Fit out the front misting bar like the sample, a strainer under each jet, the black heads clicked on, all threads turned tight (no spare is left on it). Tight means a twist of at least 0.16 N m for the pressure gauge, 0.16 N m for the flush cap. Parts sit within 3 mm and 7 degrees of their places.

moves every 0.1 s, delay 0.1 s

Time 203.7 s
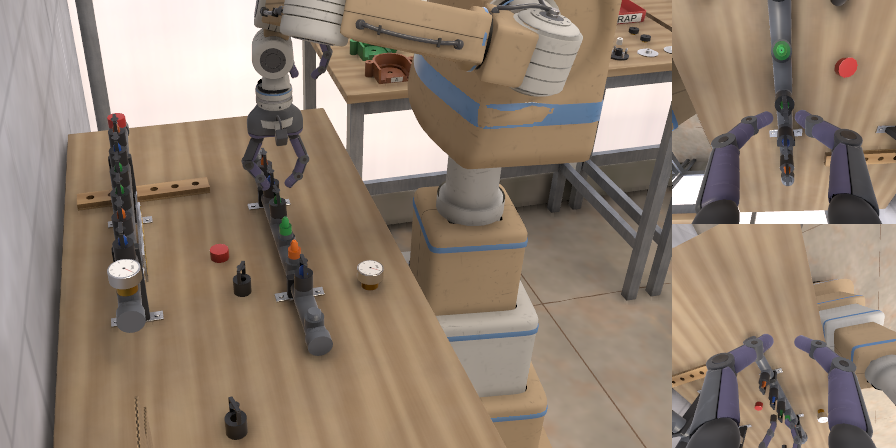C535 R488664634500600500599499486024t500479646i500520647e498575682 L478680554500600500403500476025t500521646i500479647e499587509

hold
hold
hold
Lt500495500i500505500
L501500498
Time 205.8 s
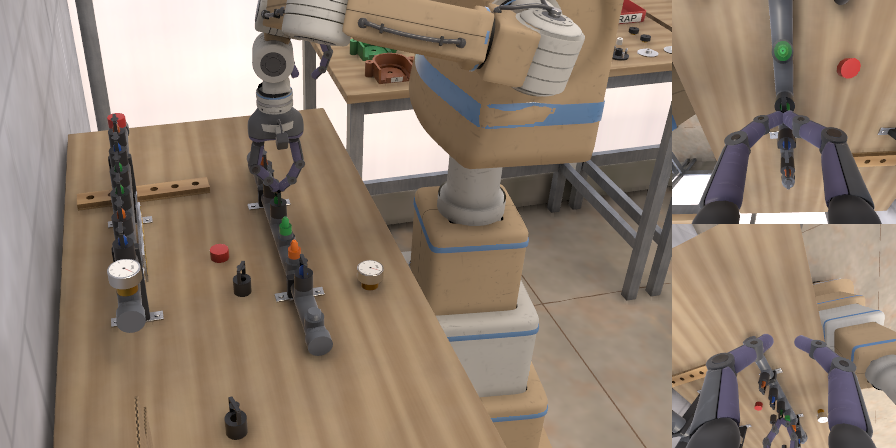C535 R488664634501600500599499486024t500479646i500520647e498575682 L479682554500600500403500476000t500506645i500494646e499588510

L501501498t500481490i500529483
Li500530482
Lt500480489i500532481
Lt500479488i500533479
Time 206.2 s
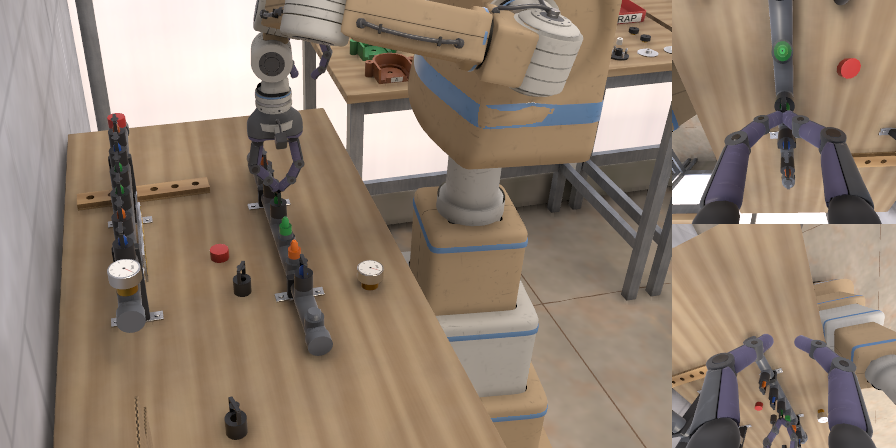C535 R488664634500600500599500486024t500479646i500520647e498575682 L479682554501600500403501476000t500505645i500493646e499588510

L502501498i500532479
L502500498t500491494i500519488
L502499498t500514500i500492498
L502498498t500530501i500471500
L501496498t500534502i500467501
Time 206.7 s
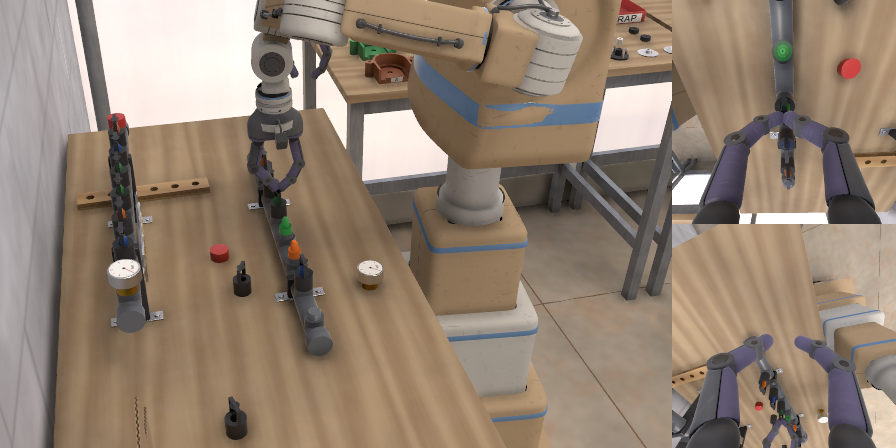C535 R488664634501600500599499486024t500479646i500520647e498575682 L479682554501600500403501476012t500516645i500488645e499588510

L500492495500501500500t500524501
L498490489500503500500t500509500i500487500
L493492475500508500500t500501500i500497500
L489497460500512500500
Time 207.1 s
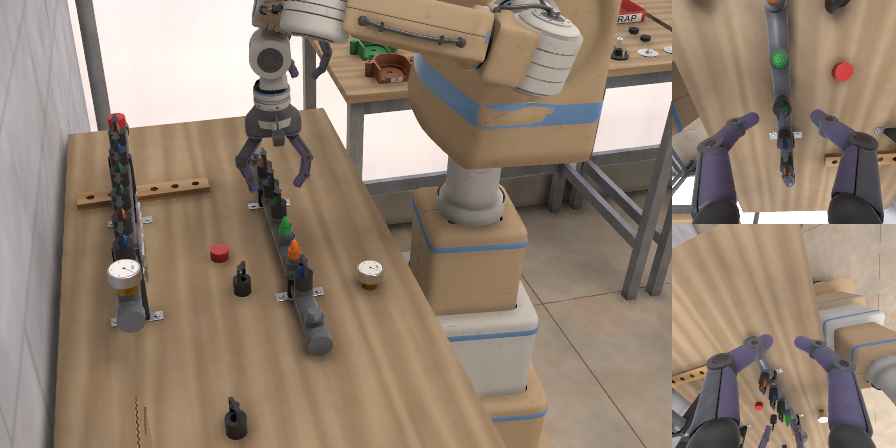C535 R488664634500600500599500486024t500479646i500520647e498575682 L477679549501600500402501482061t500539646i500462646e499585505

L486499450500515500500
L484499445500517500500
L484501447500517500500
L485505450500515501500
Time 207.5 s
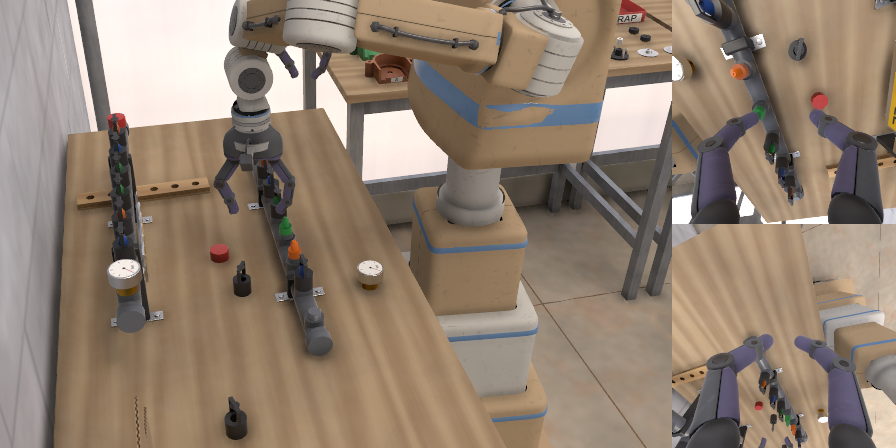C535 R488664633500600500599499486024t500479646i500520647e499575682 L470680527501600500400501506059t500538646i500463647e501584490

L488516460500512501500
L493527472500509500500
L497527485
L499520494e497519499
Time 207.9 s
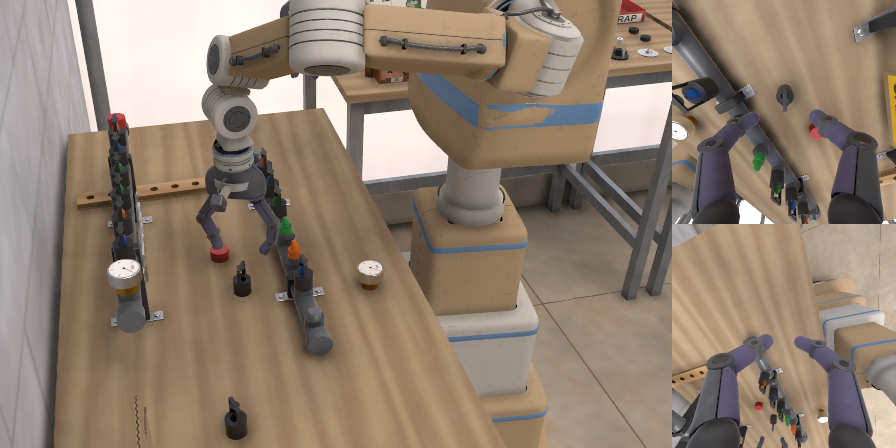C535 R488664634500600500599500486024t500479646i500520647e499575682 L466689514501600500402501519059t500538646i500463647e501589485

L501510499499500501500
hold
hold
hold
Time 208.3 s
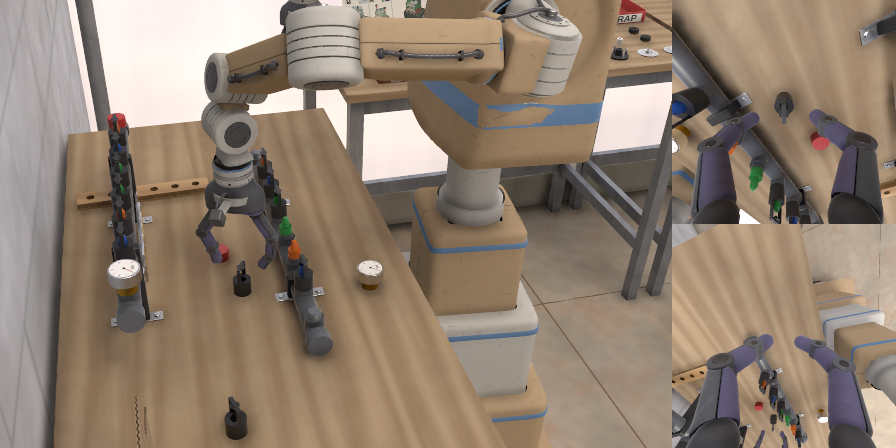C535 R488664634500600500599500486024t500479646i500520647e499575682 L466692514500600499402501519059t500538646i500463647e501592484

hold
hold
L501499500
L501499501
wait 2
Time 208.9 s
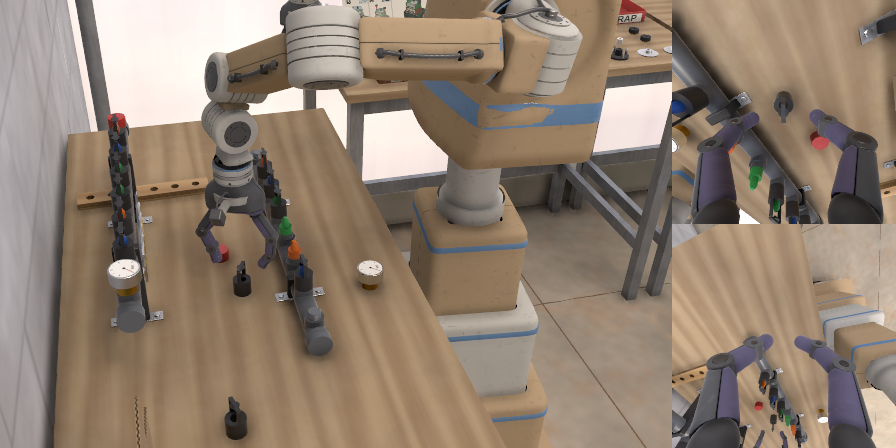C535 R488664634500600500599499486024t500479646i500520647e499575682 L465692514500600499402501519059t500538646i500463647e501592485

hold
L502505499t500495500i500505500
L502512499501500500500
L502517499t500495500i500505500
L501518499t500495500i500505500
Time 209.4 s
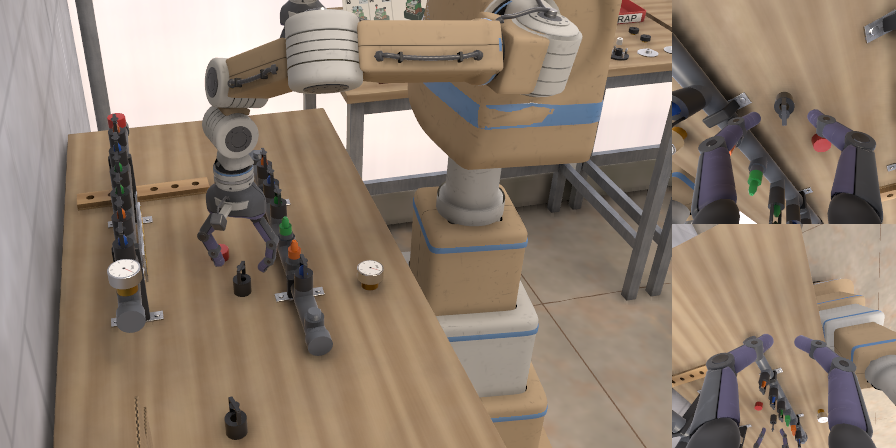C535 R488664634500600500599500486024t500479646i500520647e499575682 L466696514501600500402501519052t500534646i500466647e500596485

L501516500500501501500t500495500i500505500
L502512500t500495500i500505500
L502507500t500495500i500505500
Lt500495500i500505500
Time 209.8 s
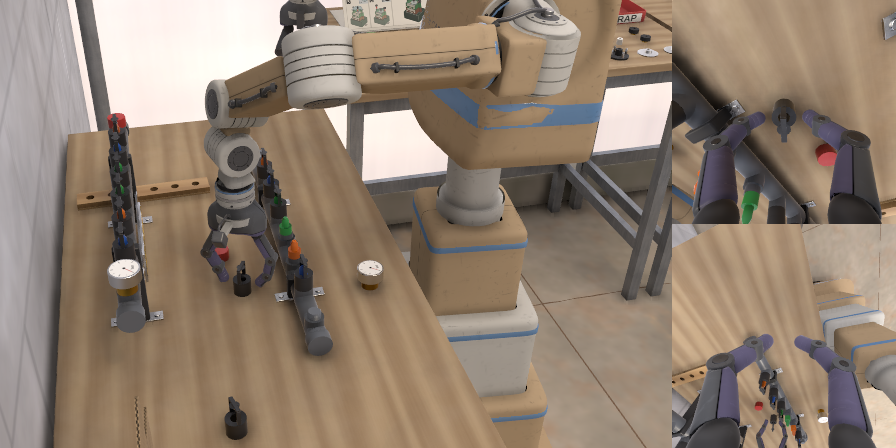C535 R488664634500600500599500486024t500479646i500520647e499575682 L466703514500600500402500520041t500529646i500471647e500600486

Lt500495500i500505500
Lt500495500i500505500
Lt500495500i500505500
Lt500495500i500505500
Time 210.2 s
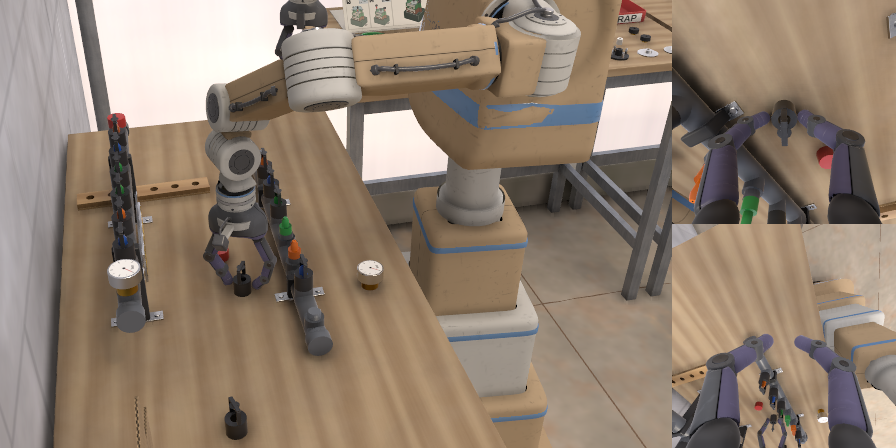C535 R488664634500600500599500486024t500479646i500520647e499575682 L466703514500600500402500520029t500523646i500477647e500600486

Lt500497500i500505500
L501497499t500494498i500509497
L501489499t500488495i500518493
L502478500t500483493i500525489
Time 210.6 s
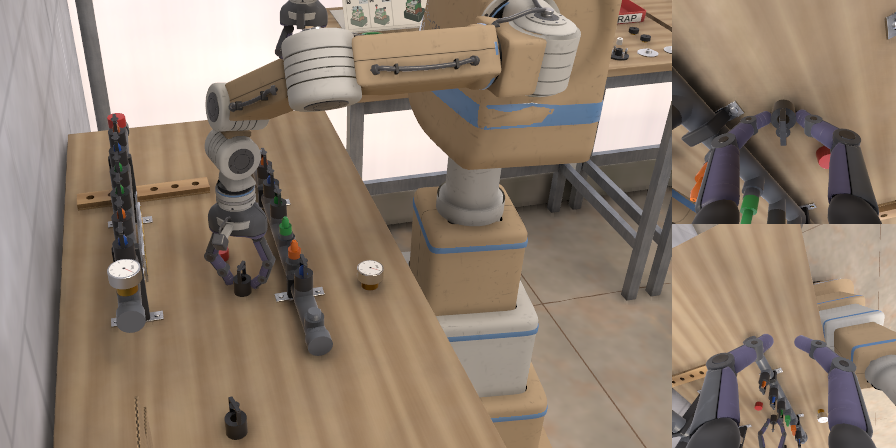C535 R488664634501600500599499486024t500479646i500520647e499575682 L465701514500600500402500520025t500520646i500479647e500599485

L503463502500499500500i500523490
L506452506500496500500t500483493i500524490
L516455520500488500500t500485495i500522492
L527465533500481499500t500484493i500524490
